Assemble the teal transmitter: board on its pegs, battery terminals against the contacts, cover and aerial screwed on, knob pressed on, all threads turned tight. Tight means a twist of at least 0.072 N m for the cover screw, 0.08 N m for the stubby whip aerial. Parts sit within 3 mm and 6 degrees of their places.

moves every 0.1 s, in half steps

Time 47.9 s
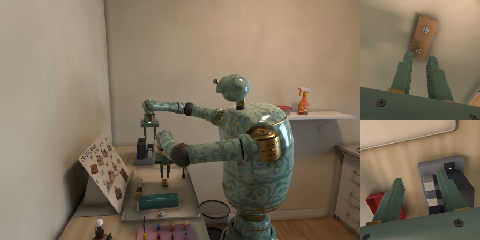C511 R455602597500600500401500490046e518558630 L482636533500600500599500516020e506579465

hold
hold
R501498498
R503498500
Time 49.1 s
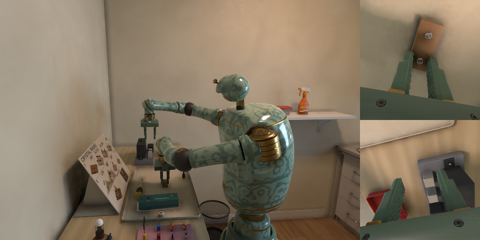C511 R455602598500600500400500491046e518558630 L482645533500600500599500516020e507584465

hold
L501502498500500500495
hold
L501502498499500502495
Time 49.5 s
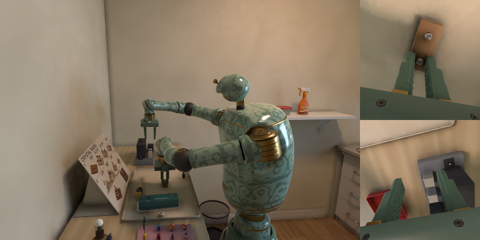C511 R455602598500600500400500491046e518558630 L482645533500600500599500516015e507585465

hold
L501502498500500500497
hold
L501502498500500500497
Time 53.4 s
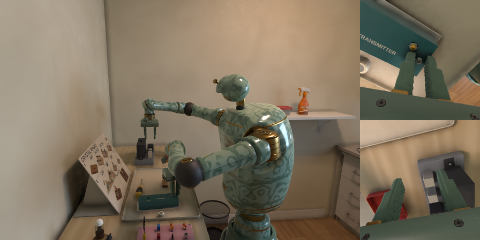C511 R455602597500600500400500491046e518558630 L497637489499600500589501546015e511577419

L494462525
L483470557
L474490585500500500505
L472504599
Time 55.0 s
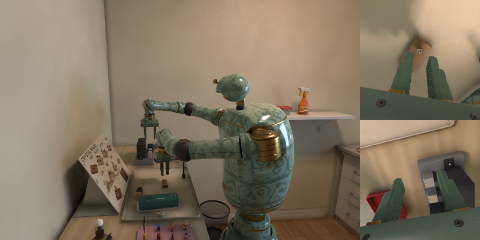C511 R455602597500600500400500491046e518558630 L481637541500600500589501546020e508577475

L500512500500516500500
L500526500500530500500
L501530498500532500500
L501528498500526500500
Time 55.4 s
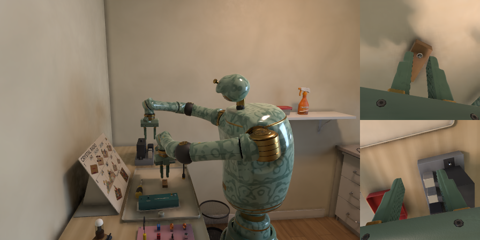C511 R455602598500600500400500491046e518558630 L481641542500600500595500530020e509581475

L501522498500516500500
L501518498
L500510500
hold
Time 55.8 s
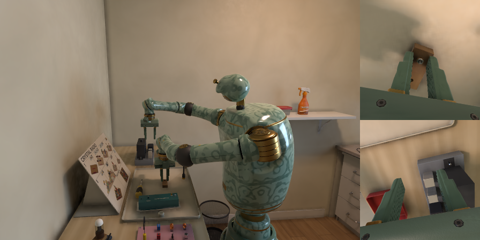C511 R455602598500600500400500491046e518558630 L481645541500600500597500524020e510583476

L502500501
L503500500500500500495
hold
hold
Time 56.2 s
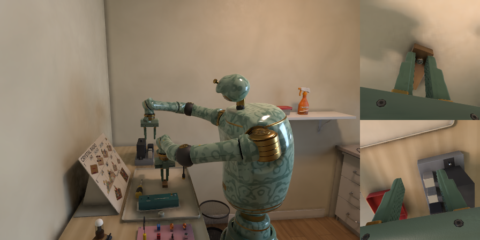C511 R455602598500600500400500491046e518558630 L481645541500600500597500524015e510584475

L500500500500498500495
hold
L500500500500500500497
hold
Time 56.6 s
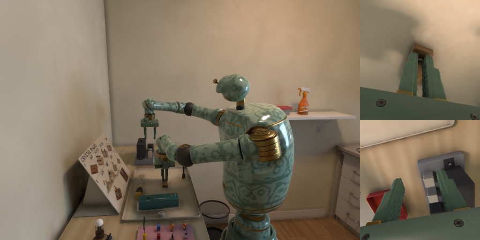C511 R455602598500600500400500491046e518558630 L481645541500600500597500524008e510583476

hold
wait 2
L501480498
L499458492500498500500
L489450467500488500500
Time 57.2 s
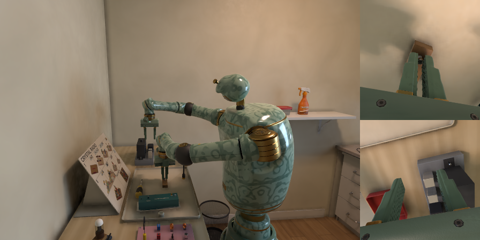C511 R455602598500600500400500491046e518558630 L481641541500600500597500525008e509581474

L479452442500478500500
L470464420500472500500
L467476411500468500500
L466484408500466500500
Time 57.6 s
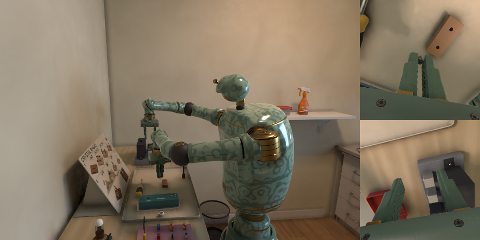C511 R455602597500600500400500491046e518558630 L475633525499600500590501543008e504576459

L466484408500466500500
L466486408498464499500
L466486408498466499500
L468486409500466500500
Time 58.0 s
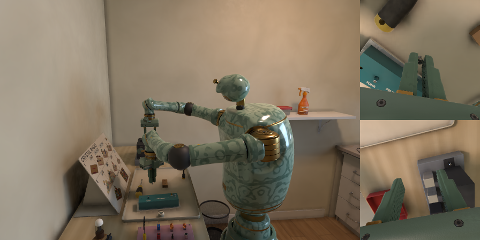C511 R455602598500600500400500491046e518558630 L467630505499600500576501565008e504573443

L468486409500466500500
L467492411500466500500
L469500417500470500500
L480520443498480499500
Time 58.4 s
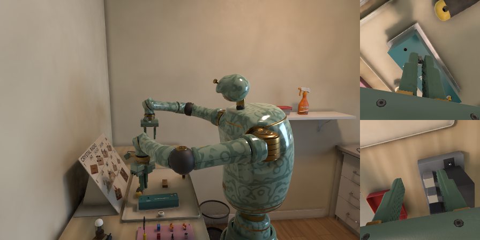C511 R455602597500600500400500491046e518558630 L460629486499600500557500582008e506571430

L490534473498490499500
L497526490
hold
hold
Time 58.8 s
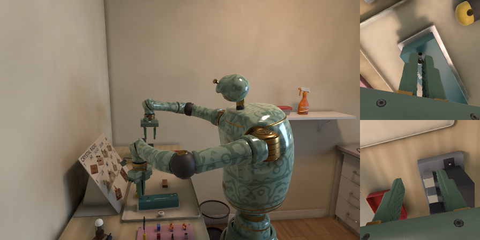C511 R455602598500600500400500491046e518558630 L459634482500600500554500584008e507574428

hold
hold
L500504503
L500508503
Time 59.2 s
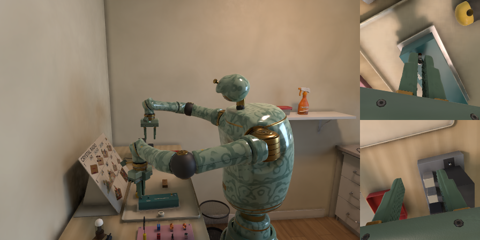C511 R455602597500600500400500491046e518558630 L459634483500600500554500584008e507574429

L499510502
L500508500
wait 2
L502500501
hold
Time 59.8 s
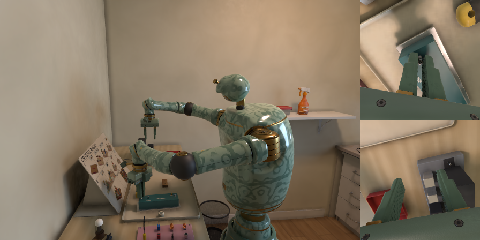C511 R455602597500600500400500491046e518558630 L459636483500600500554500584008e507575429

hold
hold
R498512469 L501502498
R498524436 L501504498500500500507
R497534413
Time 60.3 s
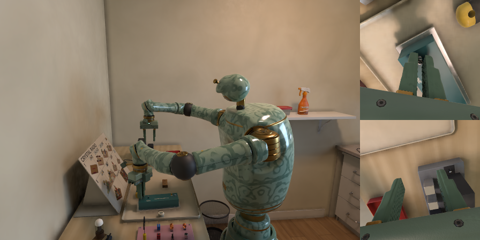C511 R454605591500600500400500491046e515559627 L459636483500600500554500584008e507576429

R498536406
R498538402
R497538400 L502494501
R497540400 L505476496500506500500
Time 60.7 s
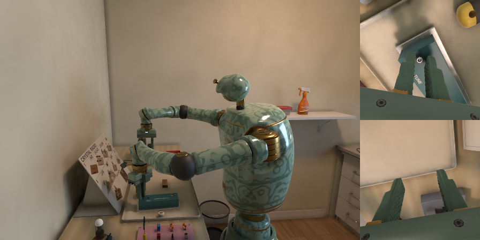C511 R453613570500600501400500491046e506562618 L459636483500600500554500584015e507576429

R497538400 L511454488500516500500
R498538402 L528438469500542500500
R498538402 L546434452500568500531
R497538400 L556436442500584500500
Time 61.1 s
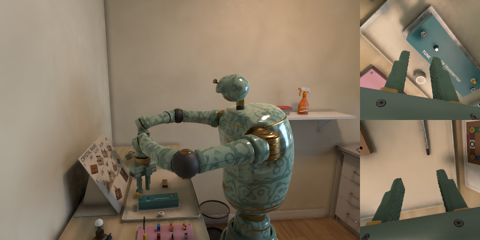C511 R452622548501600500400501491046e498565604 L464624477499600500576501565045e509570420

R496538402 L558438439500590500500
R497538403 L559440437498592499500
R497538403 L560444440498588499500
R497534413 L551452448498576499500
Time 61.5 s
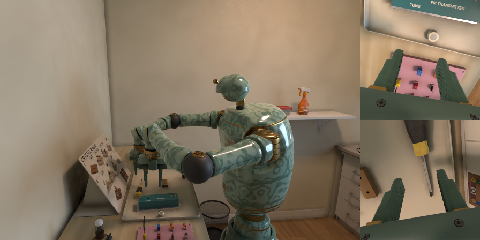C511 R451630527501600500400501491046e492570585 L477612464498600500600502504046e518566404

R498528429 L540462460498560499500
R498516459 L522478477498534496500
hold
hold
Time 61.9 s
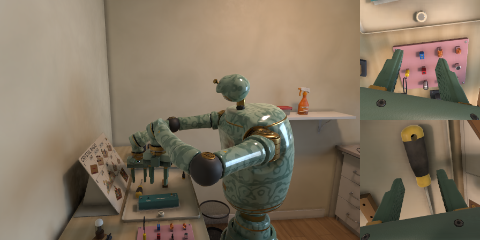C511 R451634517500600501400500491046e491573576 L482607458500600500597500476046e522565399

L502500501500500500500
hold
R502502501
R500516500
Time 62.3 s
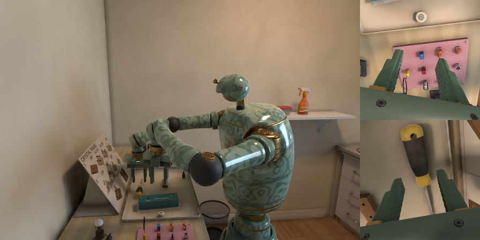C511 R451635517500600500400500491046e491573576 L482607458500600500597500476046e522565399

R500534500
R501548498
R501552498 L502498501
R500544500
